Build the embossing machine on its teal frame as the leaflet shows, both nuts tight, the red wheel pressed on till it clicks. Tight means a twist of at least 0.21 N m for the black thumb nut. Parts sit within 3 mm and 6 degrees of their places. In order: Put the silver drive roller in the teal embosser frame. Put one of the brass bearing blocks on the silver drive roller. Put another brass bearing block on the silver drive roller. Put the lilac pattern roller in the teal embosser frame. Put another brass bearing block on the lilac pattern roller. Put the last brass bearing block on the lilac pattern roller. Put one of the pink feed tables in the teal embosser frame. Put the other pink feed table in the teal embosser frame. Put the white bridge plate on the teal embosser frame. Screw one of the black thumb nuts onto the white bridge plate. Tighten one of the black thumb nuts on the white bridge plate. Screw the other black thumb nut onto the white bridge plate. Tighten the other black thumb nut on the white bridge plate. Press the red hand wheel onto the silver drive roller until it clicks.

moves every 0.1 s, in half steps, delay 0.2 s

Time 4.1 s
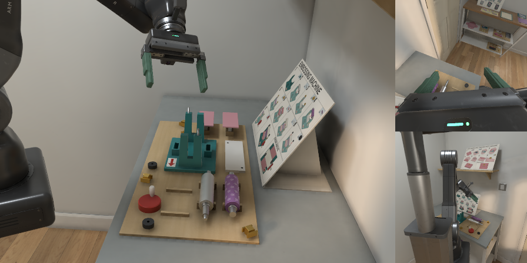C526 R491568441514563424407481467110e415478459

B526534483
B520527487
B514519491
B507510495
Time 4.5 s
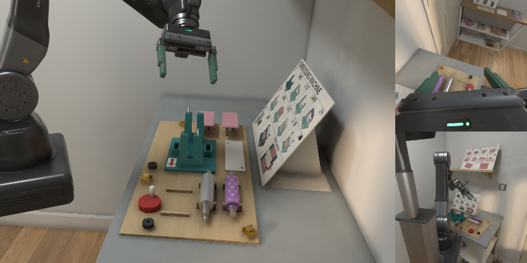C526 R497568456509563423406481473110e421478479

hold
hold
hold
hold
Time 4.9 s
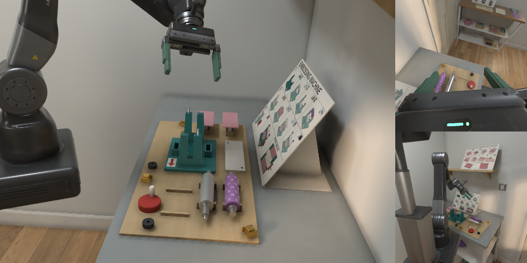C526 R498568460508563423405481475110e423478484

hold
hold
hold
R498500498
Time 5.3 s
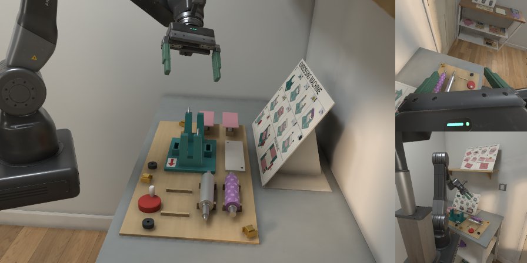C526 R498568460508563423405481475110e423478484

R496504494502508498500
R492510486506520492500
R488516476512532488500
R484522468516544484500
R478530462516558480500
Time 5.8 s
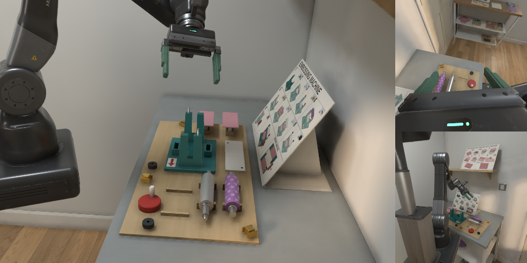C526 R497570458502566424402485484110e424478484

R474536460518572478500
R474540462518584476500
R472542464516594474500
R474542468516602476500
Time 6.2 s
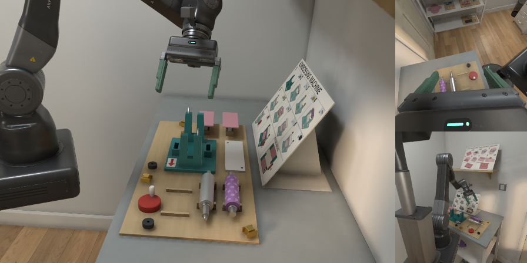C526 R493577450480576439405500531110e429479480

R478540474516608478500
R484538478514614482500
R494532482512618488500
R504526482512620492500
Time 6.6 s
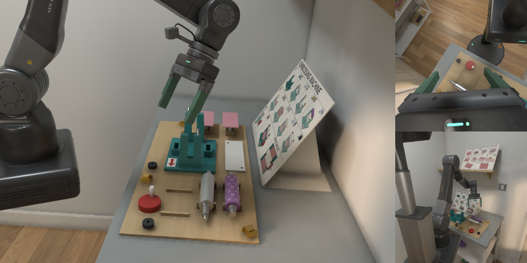C526 R488587443458587475457506590110e437482472

R512520482512618498500
R520510480514612504500
R528502478516606506500
R532496472518598508500
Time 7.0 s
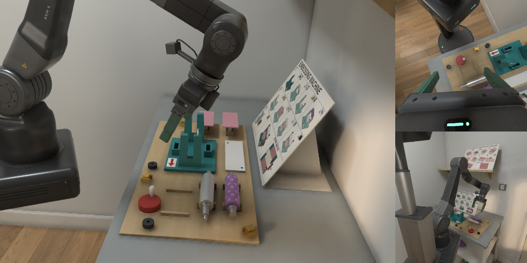C526 R490592439460589522545498589110e444486460

R532492468520588510500
R532486466520578512500
R528484466520566512500
R524484468518554508500
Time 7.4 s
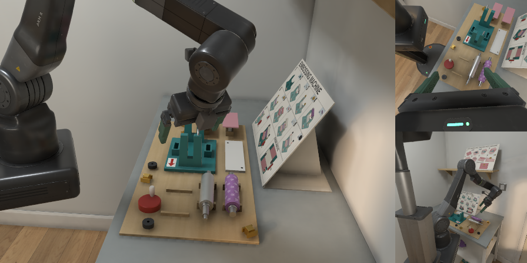C526 R497592432483581556593494536110e446489446

R520486472516542506500
R512488478512528506500
R506492488508516504500
hold
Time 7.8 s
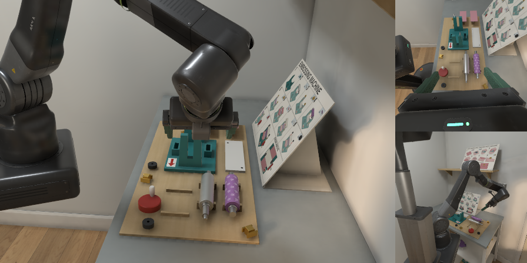C526 R503588425502572569600499498110e445491437

hold
R498500500
hold
hold
